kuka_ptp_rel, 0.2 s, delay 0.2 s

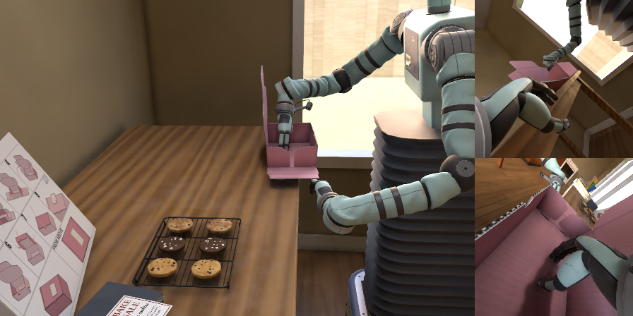R joints 46 28 -44 89 89 -77 -12, 467 -25 815, 0 0 -100, 14 99 0, 40, tips 13 12 105, 18 64 105, 4 65 105. L joints 1 37 -2 79 150 -88 -78, 370 271 774, 23 -67 -70, -23 67 -71, 40, tips 12 -13 104, 18 -66 106, 3 -65 105. Torso joints 255. Base. Camera 423 1488 1378, 13 -92 -37, -99 -12 -3

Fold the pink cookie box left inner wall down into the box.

R: PTP_REL {A1 0.00, A2 -0.02, A3 0.01, A4 -0.11, A5 0.04, A6 0.02, A7 -0.10}
R: GRIP(41.5)
R: SET_index({index_x -0.5, index_y 1.1, index_z 0.0})
L: PTP_REL {A1 -0.48, A2 2.00, A3 0.66, A4 7.06, A5 -1.50, A6 3.89, A7 4.70}
L: GRIP(40.2)
